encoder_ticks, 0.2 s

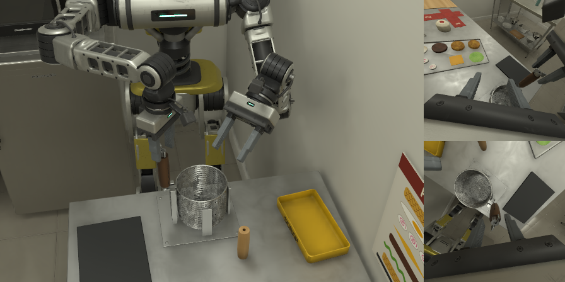R joints 102 12 -91 66 -80 96 -1, 520 -41 1094, 0 0 -100, 83 -56 0, 44. L joints 43 8 -7 105 42 -95 165, 561 105 1118, 59 -56 -58, -69 -73 0, 57. Torso joints 458. Camera 1418 -7 1891, -75 6 -65, 9 100 0
3205,2183,1011,2805,1136,3139,2037,44,2540,2141,1970,3242,2521,971,3924,57,458

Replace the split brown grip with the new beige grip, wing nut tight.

3213,2181,999,2801,1148,3134,2375,44,2540,2141,1970,3242,2522,971,3924,57,458
